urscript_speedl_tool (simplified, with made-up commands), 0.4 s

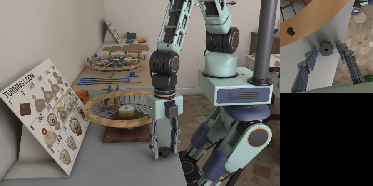R 63 460 747, 0 100 0, 91 0 42, 56. Base. Camera 487, -1 34 94, 100 3 0

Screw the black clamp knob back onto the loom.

speedl(in_tool([0.000, 0.000, 0.000, 0.00, 0.00, 0.00]), a=5)
rq_move(204)
set_base([0.000, 0.000, 0.000])
